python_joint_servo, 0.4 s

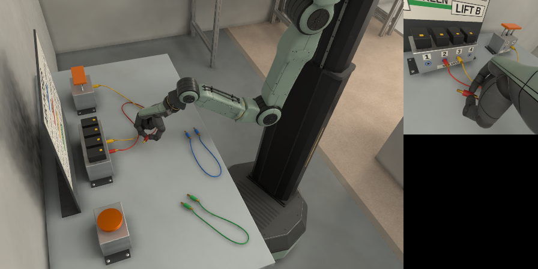R joints 30 2 119 -11 -85 48, 518 -263 60, 31 14 -94, 29 -96 -5, 0, tips 22 41 128, 25 67 131, 8 54 76, -14 51 68. Torso joints 670. Base. Camera 995 447 1013, -50 -46 -74, -72 69 5
arm.servo_j([0.527, 0.042, 2.082, -0.191, -1.480, 0.830])
arm.gripper.move(0.000)
arm.move_thumb(0.022, 0.041, 0.128)
arm.move_index(0.025, 0.067, 0.131)
arm.move_middle(0.008, 0.054, 0.076)
arm.move_ring(-0.014, 0.051, 0.068)
torso.move(0.670)
base.move(0.000, 0.000, 0.000)

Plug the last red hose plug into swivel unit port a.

arm.servo_j([0.200, 0.122, 1.985, -0.466, -1.637, 1.287])
arm.move_thumb(0.023, 0.051, 0.123)
arm.move_index(0.026, 0.057, 0.125)
